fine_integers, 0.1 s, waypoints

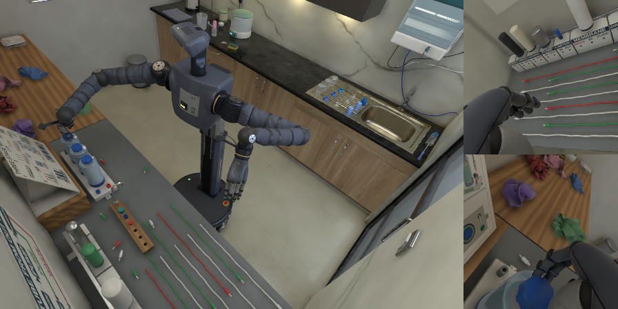R 538 -475 1061, 0 0 -100, -18 -98 0, 39, tips 17 19 124, 25 73 125, 6 74 125, -11 42 56, -22 41 51. L 360 429 1211, 0 0 -100, -94 -34 0, 96, tips 15 12 123, 21 -106 124, 4 -106 125, -13 -107 122, -28 -104 102. Base. Camera 915 702 2079, -60 -31 -74, -56 82 11
53757,-47455,106084,-31283,2814,-50,3932,1651,1907,12432,2457,7298,12550,611,7380,12543,-1050,4243,5584,-2190,4149,5077,35994,42876,121085,25700,-18040,15,9600,1508,1201,12308,2107,-10569,12422,399,-10622,12529,-1252,-10686,12156,-2812,-10440,10220,0,0,0

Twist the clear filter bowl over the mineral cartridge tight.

53720,-47367,106151,-31336,2130,-47,2678,1651,1807,12432,2457,7398,12550,611,7480,12543,-984,4163,5677,-2129,4103,5161,36007,42916,121109,25682,-18076,2,9600,1507,1197,12309,2109,-10565,12424,399,-10619,12530,-1253,-10690,12154,-2814,-10437,10222,-3,0,4
